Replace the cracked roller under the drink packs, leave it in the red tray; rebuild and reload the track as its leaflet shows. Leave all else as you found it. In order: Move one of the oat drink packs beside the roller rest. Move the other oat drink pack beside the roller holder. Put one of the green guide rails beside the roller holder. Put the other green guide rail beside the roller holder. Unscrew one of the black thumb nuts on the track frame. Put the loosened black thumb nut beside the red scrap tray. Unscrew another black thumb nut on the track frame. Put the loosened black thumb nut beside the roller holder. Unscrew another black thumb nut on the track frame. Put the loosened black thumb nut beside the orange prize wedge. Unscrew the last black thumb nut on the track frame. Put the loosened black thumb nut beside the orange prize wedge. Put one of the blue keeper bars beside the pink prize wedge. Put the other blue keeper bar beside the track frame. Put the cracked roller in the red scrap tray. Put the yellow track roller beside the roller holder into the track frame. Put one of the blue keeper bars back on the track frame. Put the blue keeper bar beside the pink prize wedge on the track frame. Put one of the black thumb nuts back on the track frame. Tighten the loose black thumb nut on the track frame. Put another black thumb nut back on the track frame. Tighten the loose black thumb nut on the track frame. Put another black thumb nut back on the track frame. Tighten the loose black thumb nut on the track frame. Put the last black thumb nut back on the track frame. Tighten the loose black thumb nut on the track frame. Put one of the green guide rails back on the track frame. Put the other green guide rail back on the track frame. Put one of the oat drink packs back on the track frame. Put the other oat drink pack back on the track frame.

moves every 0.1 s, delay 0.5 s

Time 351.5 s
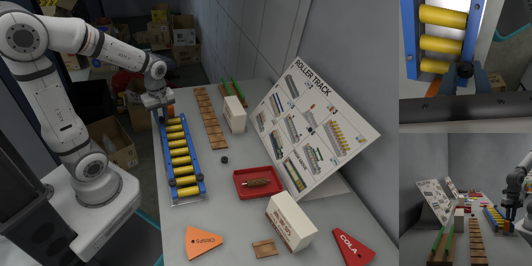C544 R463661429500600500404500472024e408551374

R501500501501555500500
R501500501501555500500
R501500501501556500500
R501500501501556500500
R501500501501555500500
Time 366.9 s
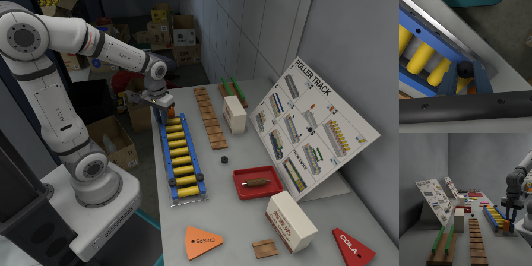C544 R463661429500600499428500569023e408551374

R501500500501555500500
R501500500501555500500
R501500500501556500500
R501500500501556499500
R501500500501555499500
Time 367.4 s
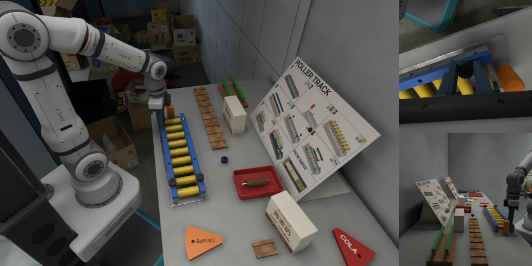C544 R462661429500600499524501597023e408551374

R501500500501555500500
R501500500501552500500
R500500500500533500500
hold
hold
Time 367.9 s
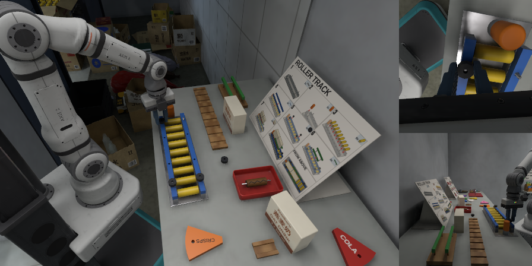C544 R463661429500600500596500528023e408551374

hold
R500500500500500500510
hold
hold
hold
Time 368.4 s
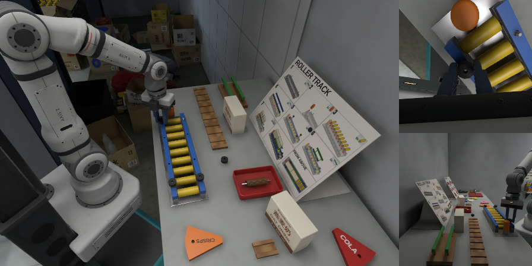C544 R463661429500600500595500468023e408551374

R500500500500488500500
R500500500500467499500
R500500500500453499500
R500500500500449500500
R500500500500448500500
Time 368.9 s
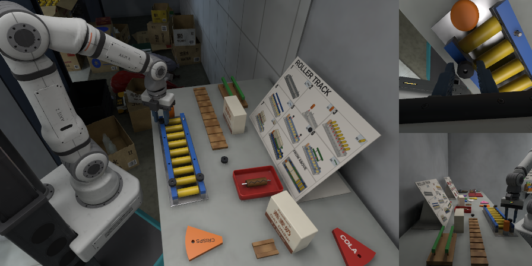C544 R463661429500600500595500468033e408551374

R500500500500448500500
R500500499499448500500
R500500500499448500500
R500500500500448500500
R500499500500448500500
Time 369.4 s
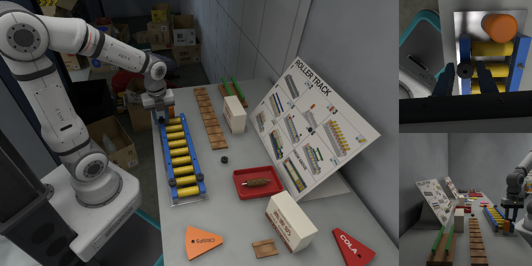C544 R463661429500600500588500547033e408551374

R500499500500448500500
R500500500500448499500
R500500500500449499500
R500500500499448500500
R500500500499448500500
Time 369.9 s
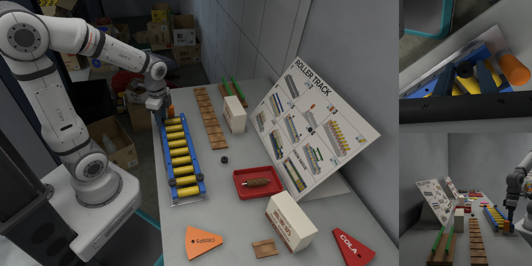C544 R463661429500600500510500600033e408551374

R500500500500448500500
R500500500500448500500
R500500500500448500500
R500500500500448499500
R500500500500448499500
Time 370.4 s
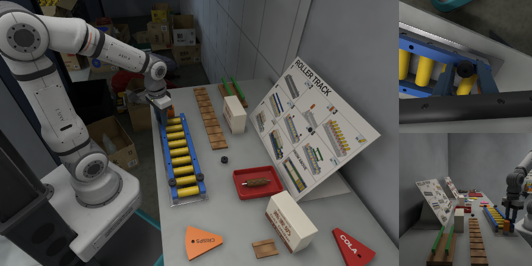C544 R463661429500600500423500564033e408551374

R500500500499448500500
R500500500499448500500
R500499500500448500500
R500499500500449500500
R500500500500460499500
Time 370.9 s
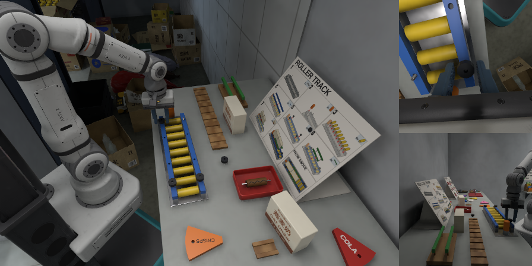C544 R463661429500600500404500471033e408551374

R500500500500481499500
R500500499500495500500
hold
R500500500
R500500500500501500484
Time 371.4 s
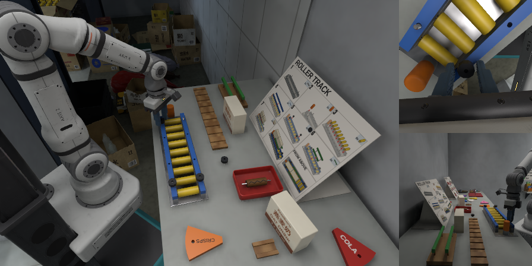C544 R463661429500600500464500407033e408551374

hold
hold
hold
hold
hold
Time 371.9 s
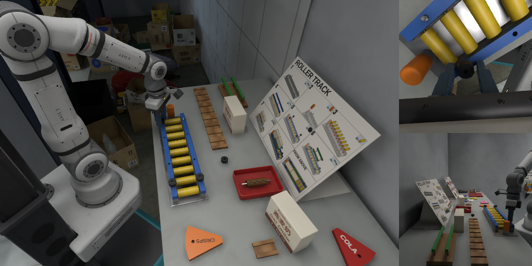C544 R463661429500600500468500405033e408551374

R500499501501511500493
R500499501501531500504
R500499501501545500500
R500499501501549500500
R500499501501550500500
R500499501501551500500
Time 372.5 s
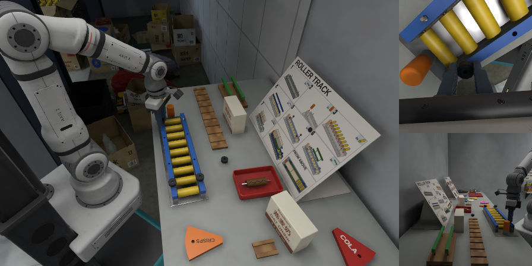C544 R463661429500600500462500408023e408551374

R500499501501550500500
R500499501501550500500
R500499501501550500500
R501499501501550500500
R501499501501550500500
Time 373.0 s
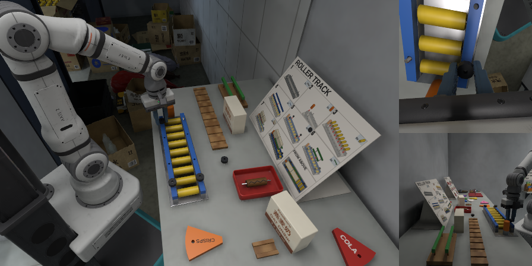C544 R463661429500600499404500472023e408551374

R501499501501550500500
R501499501501550500500
R501499501501550500500
R501499501501550500500
R501499501501550500500
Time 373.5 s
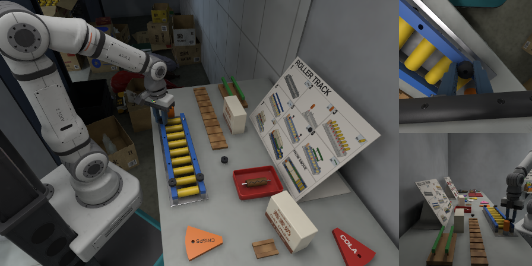C544 R463662429500600499421501561023e409551374

R501499501501550499500
R501499500501550499500
R501499500501550499500
R501499500501550500500
R501499500501548500500
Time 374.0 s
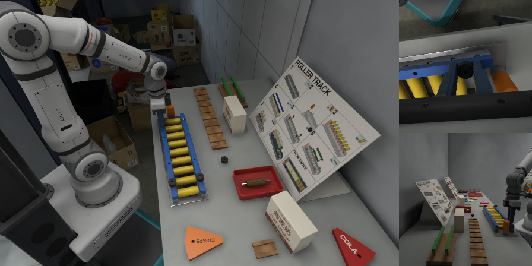C544 R462662429500600499503501600023e409551374

R501499500501543499500
R501499500500536499500
R501499500500530500500
R500500501500521500500
R500500501501510500490
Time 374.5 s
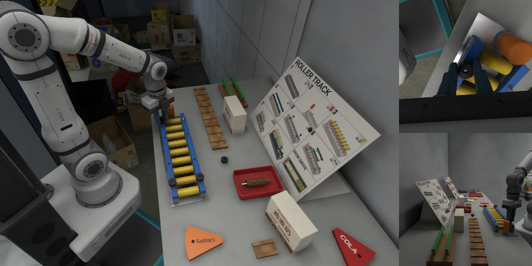C544 R463662429500600500581501558024e409551374

hold
R501500500500502500500
hold
hold
hold
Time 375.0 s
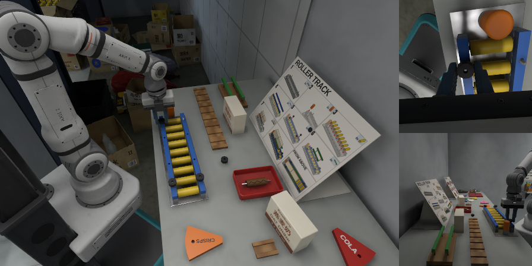C544 R463662429500600500598500518025e408551374

R501500500500501500513
hold
R500500500
hold
R500492499500499500500
R501479499500496500500
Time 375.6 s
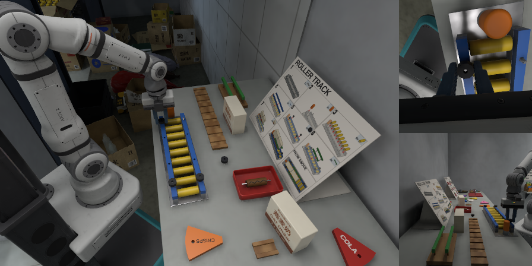C544 R463661429500600500599500517027e408551374

R509474493500489500500
R523478484500479500500
R535487477500471500500
R541494472500467499500
R544500469499465499500
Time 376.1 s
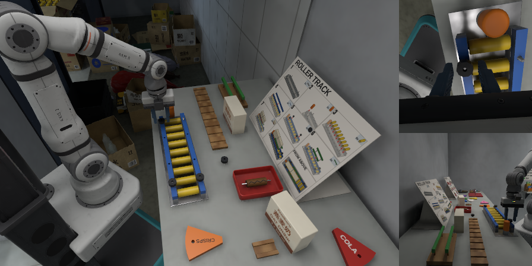C544 R463657429500600500598500519038e407551372

R546504468499464499500
R546506468499464500500
R546507468499465500500
R546509468499465499500
R545511469499465499500
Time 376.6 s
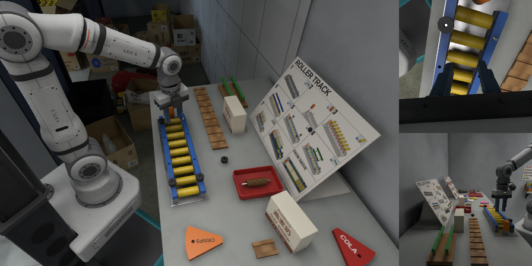C544 R481651417500600501575500566038e409551375

R544513470499465499500
R542515471499466499500
R534519476500470499500
R521524485500477499500
R511520493499486499500
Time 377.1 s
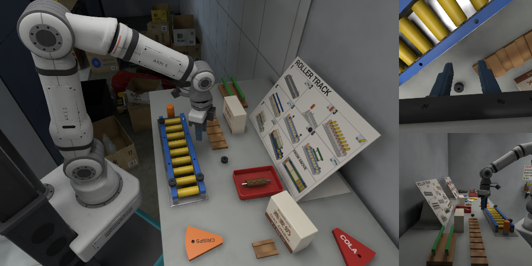C544 R506655400499600501519500598038e427552379

R504510497499494499500
hold
R500500500500500500500
R500500501
hold
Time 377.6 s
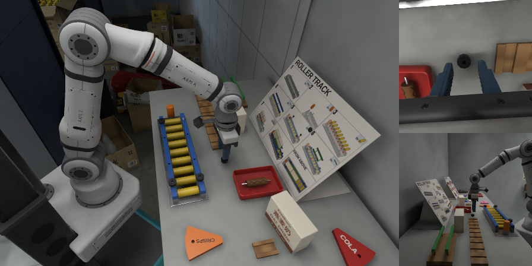C544 R521665390499600501471499596038e443557379

hold
R500508500
R501517500
R501519501
R500514500
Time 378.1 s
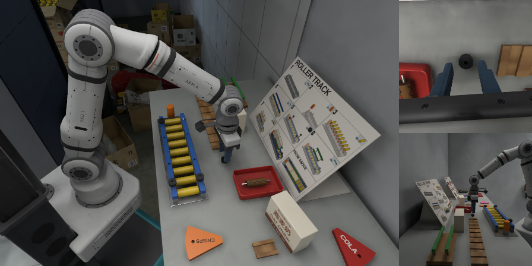C544 R521666390500600500470500595038e443557379

R500507500
hold
hold
hold
R500500500500499500476
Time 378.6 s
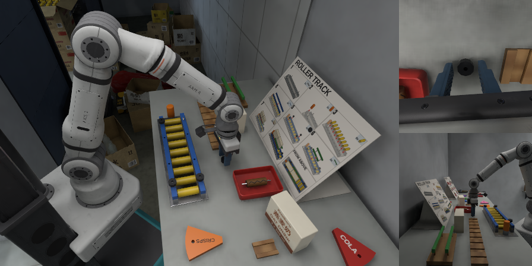C544 R521672390500600500470500595038e447558380

hold
hold
hold
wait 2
R500492500
R500477500
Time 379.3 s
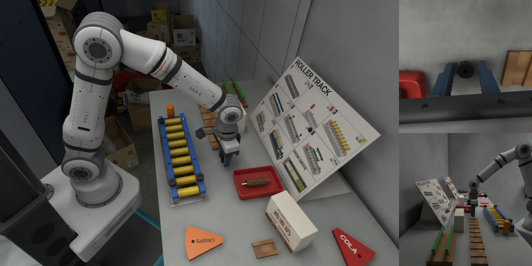C544 R521673390500600500469500595027e448559380

R496468503500489500500
R492468509499470500500
R487475516499456500500
R482481522500451500500
R479486525500451500500
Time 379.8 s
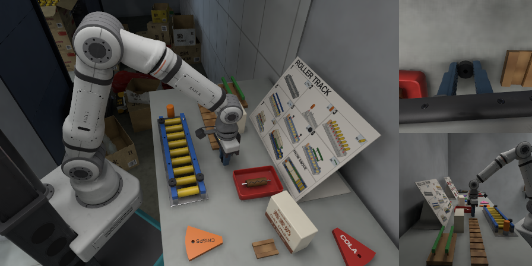C544 R521671390500600500469500595023e445558380

R478489526500451500500
R478490526500450500500
R477491526500450501500
R477492527500450501500
R478493527500450500500
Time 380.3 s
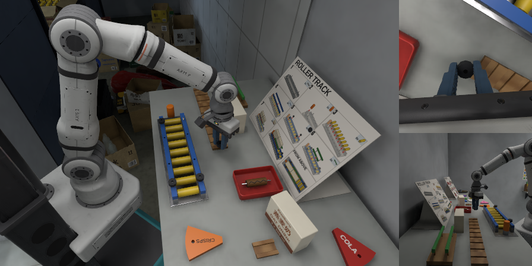C544 R515657398500600500417500555023e433554381

R478494527501451500500
R477495527501451500500
R477496527500450500500
R477497527500450500500
R478501526500451501500
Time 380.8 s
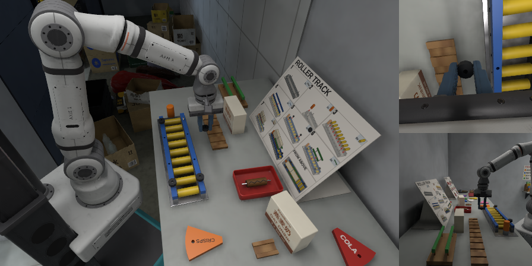C544 R502652412500600499406500465023e424552381

R478506526500451501500
R483512521500457500500
R490517512501468500500
R496515504501481500500
R500507501500492500500
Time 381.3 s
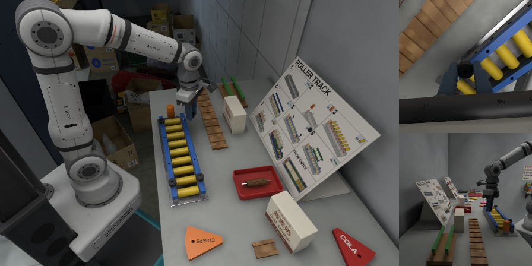C544 R490650427501600500474500404023e419551381

R500501500
R500500500
hold
R500501500
R501503500
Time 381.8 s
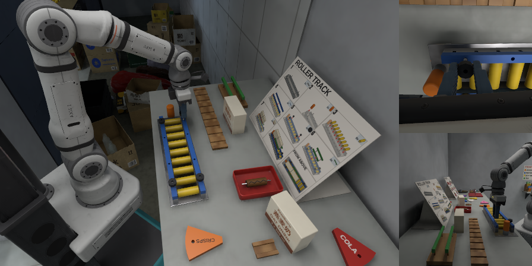C544 R483656434500600500533500406023e420552384

R501504500
R500504500
R500504500
R500505500
R500505500
R500504500
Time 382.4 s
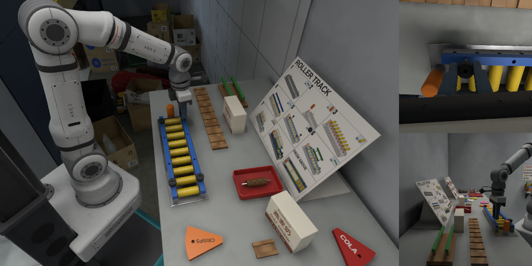C544 R484657434500600500533500406023e421552384

R500504500
R500504500
R500500500
hold
hold
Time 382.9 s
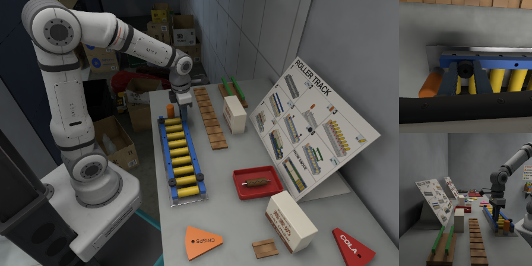C544 R484660434500600500533500406023e422552385

hold
hold
hold
R499500500500522500500
R499500500501545500500
R499500500501553500500
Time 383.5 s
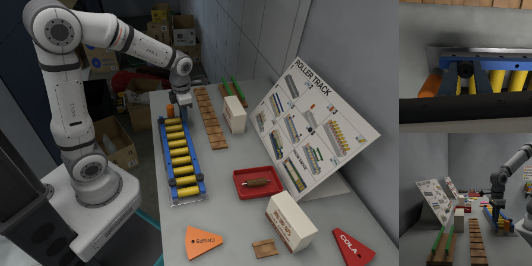C544 R484660434500600500533500406023e422552385

R499500500500553500500
R499500500501554500500
R500500501501554500500
R500500501501554500500
R500500501501554500500
R500500501501553500500
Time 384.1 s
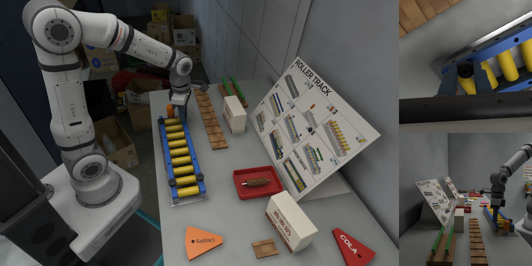C544 R484660434500600499462500407023e422552385

R500500501501553500500
R500500501501554500500
R500500501501554500500
R501500501501553500500
R501500501501553500500
